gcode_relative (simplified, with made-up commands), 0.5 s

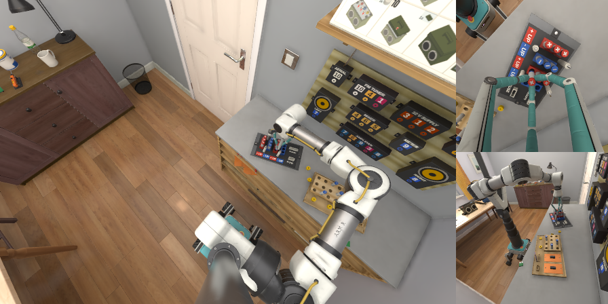R 588 99 104, 2 -2 -100, 96 28 1, 12, tips 0 -13 198, 11 6 199, -10 6 199. Base. Camera 52 35 1044, 31 26 -92, 63 -77 0

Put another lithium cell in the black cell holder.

G91 G1 X0.1 Y0.1 Z-2.1 A0.2 B-0.2 C0.0 S0.3
